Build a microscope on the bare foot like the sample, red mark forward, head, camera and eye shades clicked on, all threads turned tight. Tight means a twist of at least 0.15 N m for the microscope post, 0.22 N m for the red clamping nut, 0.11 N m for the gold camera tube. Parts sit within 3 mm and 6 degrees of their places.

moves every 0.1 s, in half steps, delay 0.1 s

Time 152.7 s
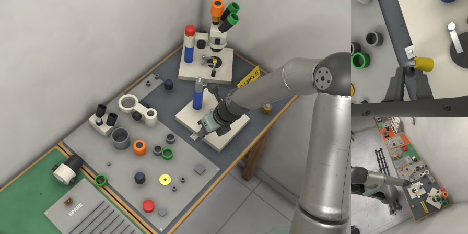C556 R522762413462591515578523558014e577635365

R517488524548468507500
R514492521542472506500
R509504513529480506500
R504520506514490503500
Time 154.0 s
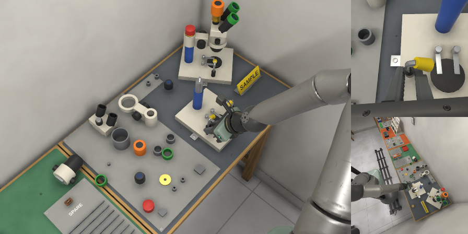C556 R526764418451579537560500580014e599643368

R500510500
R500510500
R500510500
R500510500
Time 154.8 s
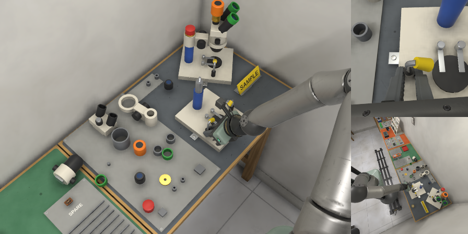C556 R526769418451580536560501580014e598647371

hold
hold
R500500500500500500500
hold
hold
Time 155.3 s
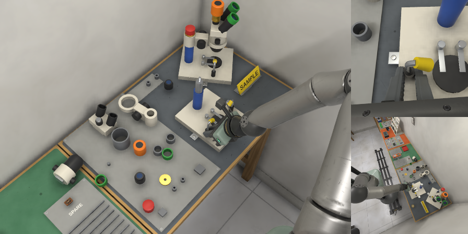C556 R526769418451579537560500580014e599648372

hold
R499500502500500500515
hold
hold
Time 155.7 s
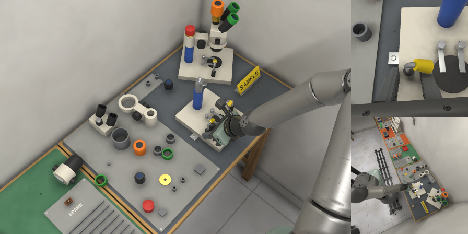C556 R526769418451579537560500580029e599647372

hold
R504496497
R514484489
R524464479498500499500
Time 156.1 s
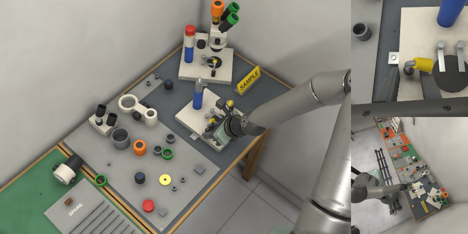C556 R526768418451579537560500580029e599647371

R531436469
R525418468497500496500
R487432478494500490500
R444452492489498486500
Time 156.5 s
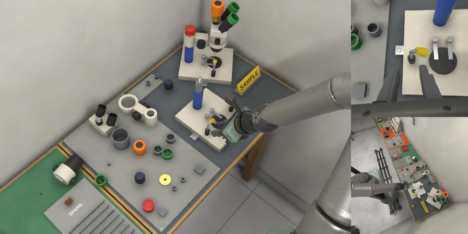C556 R532754411453581535560500580029e602636358

R428466501488498485500
R433470504489500486500
R435476509491500487500
R437482513491500487500
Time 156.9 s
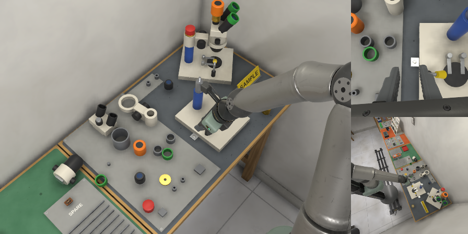C556 R517747412462588528560500580029e580626352

R435492521489500486500
R429498529490498484500
R426504534488498483500
R426508539488500483500
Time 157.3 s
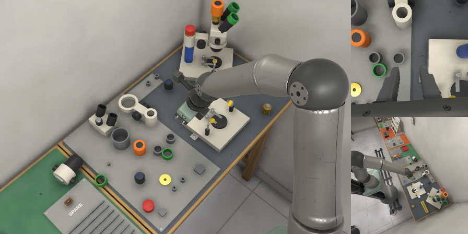C556 R502745417472594520559500581029e561627353

R425514547488500483500
R422518552488498483500
R414522559487498482500
R409524564486500479500
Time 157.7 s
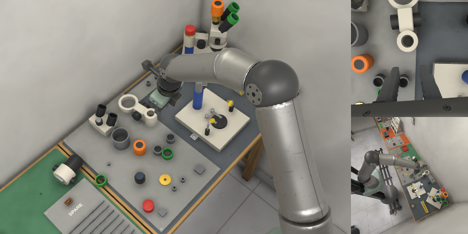C556 R485748428485598510558500581029e544638362

R416522560488500480500
R428518553490498484500
R452522536494500490500
R475530519497500496500
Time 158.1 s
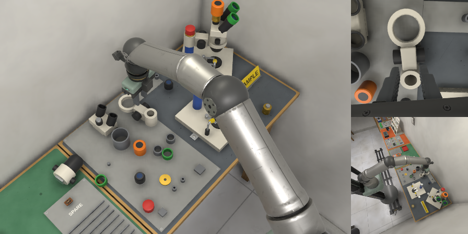C556 R468753440499600500558500582029e526663373

R492518507500500500500
hold
hold
R500500500500500500500
hold
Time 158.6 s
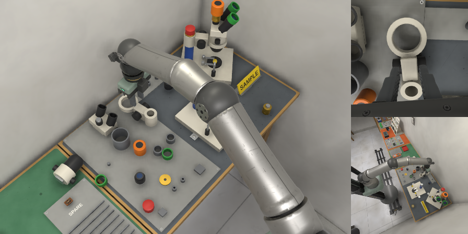C556 R466757441500600500558500581029e522671375

R500500500500500500540
R499500502500500500540
R499500502500500500540
R500500500
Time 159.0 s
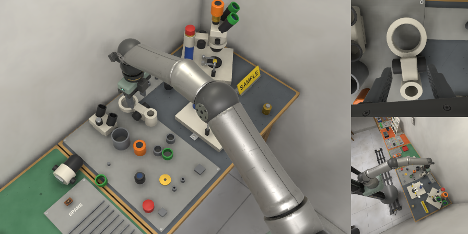C556 R466757441500600500558500581068e522671376

hold
hold
R500502500
R505518494
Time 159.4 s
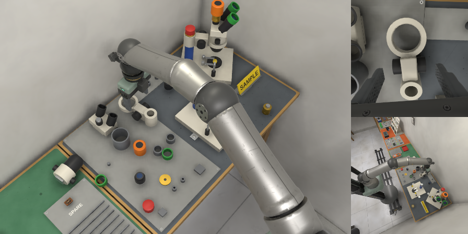C556 R466757441500600500558500581078e522671376

R513538488
R514554489
R508562493
R504556497
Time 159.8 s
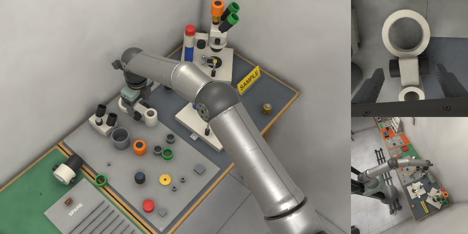C556 R469766439500600500558500581078e523671376

R500536500
R500518500
hold
hold
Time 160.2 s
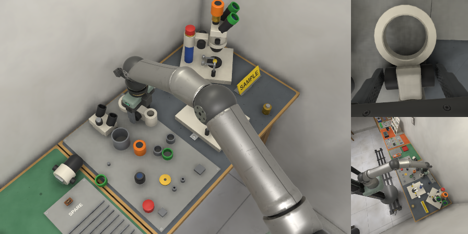C556 R469773439500600499558500581078e522675377

hold
R500500500500500500460
R500500500500500500460
R500500500500500500460
R500500500500500500490
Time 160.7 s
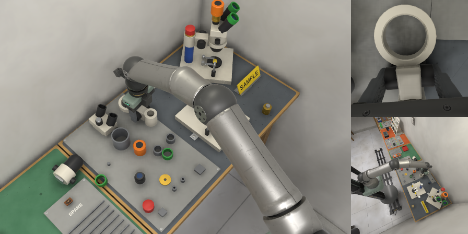C556 R469773439500600500558500581064e522675377

R502490501500500500490
R503470499500502500490
R508454497500512500500
R517454493500528500500
R526458489500542500500
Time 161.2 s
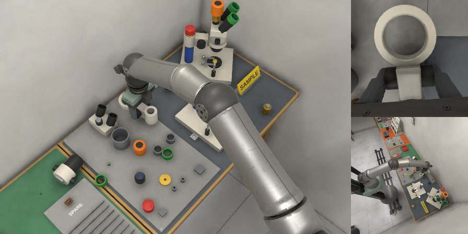C556 R470768439500600500561500579064e523672376

R532460485500554500500
R538462483500560500500
R538462483500562500500
R538462483500562500500
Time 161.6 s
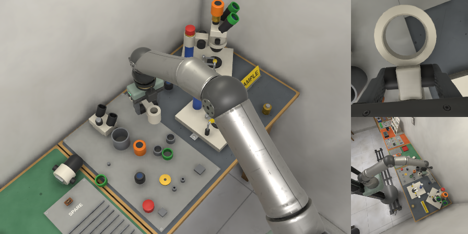C556 R476759436500600500587500550064e526660371

R538462483498560499500
R539462484498560499500
R538462483500562500500
R536462482500562500500
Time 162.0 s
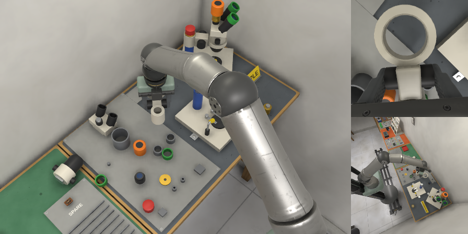C556 R485751432500600499600500505064e528650365

R538462483498562499500
R539462486498560499500
R538462483500560500500
R538462483500562500500
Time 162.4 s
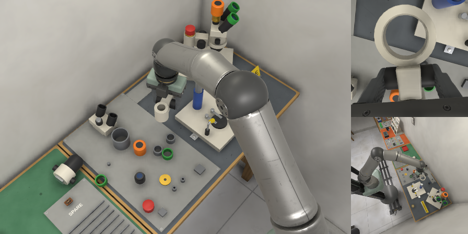C556 R493744428499600499591500459064e531642358

R539464486500562500500
R539466490500562500500
R538466495500560500500
R538468501500560500500
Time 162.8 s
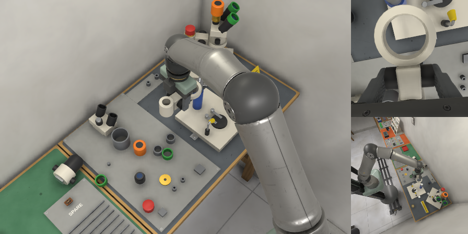C556 R502736425499600500562501422064e533635351

R538472506498562499500
R538474510498562499500
R537476515500562500500e510492498
R538478522500562500500
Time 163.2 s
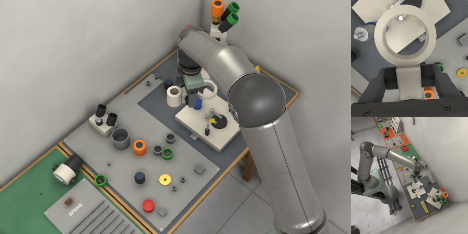C556 R510730426499600500520500402064e535632348

R539480529500560500500
R537484532500560500500
R539484533500562500500
R538486535500558500500
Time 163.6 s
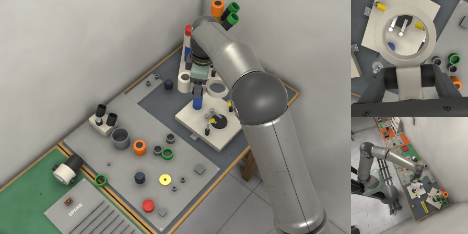C556 R518726432499600500473500404064e536633350

R535486533500554500500
R528496525500542500500
R515512514501526498500
R508520506503512499500
